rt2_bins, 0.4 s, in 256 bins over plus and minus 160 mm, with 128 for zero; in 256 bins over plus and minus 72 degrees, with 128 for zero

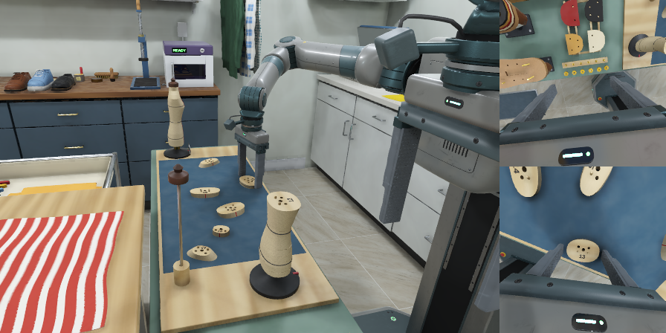R 461 -380 32, 0 0 -100, 28 -96 0, 91. L 474 351 298, 0 0 -100, 0 -100 0, 128. Base. Camera 741 579 509, -25 -88 -40, -96 26 3

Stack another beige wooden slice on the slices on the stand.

0 128 128 125 128 128 128 74 128 128 128 128 128 128 0 128 128 128
